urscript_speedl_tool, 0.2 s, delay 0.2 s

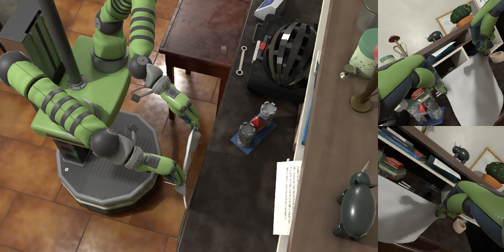R -26 1165 455, 39 91 -13, 87 -41 -28, 0, tips 19 46 145, 13 54 145, 7 35 67. L 26 1168 639, 47 80 -37, -63 60 49, 0, tips 17 -38 145, 14 -52 145, 7 -35 69. Camera 2548, 1 88 48, 100 -1 0

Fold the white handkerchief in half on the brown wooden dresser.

speedl(in_tool([0.000, 0.000, 0.000, 0.00, 0.00, 0.00]), a=5) # right
rq_move(255) # right
set_thumb([0.000, 0.000, 0.000]) # right
set_index([0.000, 0.000, 0.000]) # right
set_middle([0.000, 0.000, 0.000]) # right
speedl(in_tool([-0.001, 0.001, -0.002, 0.00, 0.00, 0.00]), a=5) # left
rq_move(255) # left
set_thumb([0.000, 0.000, 0.000]) # left
set_index([0.000, 0.000, 0.000]) # left
set_middle([0.000, 0.000, 0.000]) # left
